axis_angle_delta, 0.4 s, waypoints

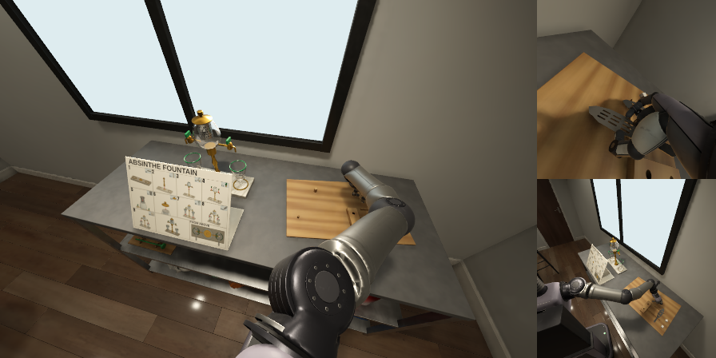R -40 -712 45, 1 -15 -99, -99 -10 0, 16, tips 14 19 91, 14 58 92, 5 37 57, -9 35 51. Base. Head -61 46. Camera 87 -74 682, 34 -61 -72, -88 -48 0

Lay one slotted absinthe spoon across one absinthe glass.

position: 13.7 2.4 6.3; rotation: -0.24 -0.10 0.97 13.3; gripper: 1.3; thumb: 0.0 0.1 -0.1; index: 0.0 -0.3 -0.1; middle: 0.0 0.0 0.0; ring: 0.0 0.0 0.0
base: 0.0 0.0 0.0
